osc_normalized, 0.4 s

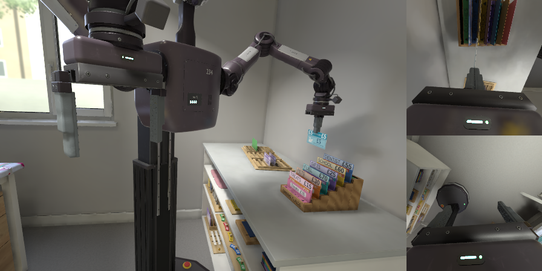R 319 -383 1134, 0 0 -100, 0 -100 0, 110. L 400 538 1066, 0 0 -100, -70 -71 0, 0. Base. Camera 582 -519 1198, -63 76 -19, 76 64 4

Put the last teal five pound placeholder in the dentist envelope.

[0.000, 0.000, 0.000, 0.000, 0.000, 0.000, -1.00, 0.412, -0.339, 0.076, 0.004, 0.004, 0.062, 1.00, 0.000, 0.000, 0.000]
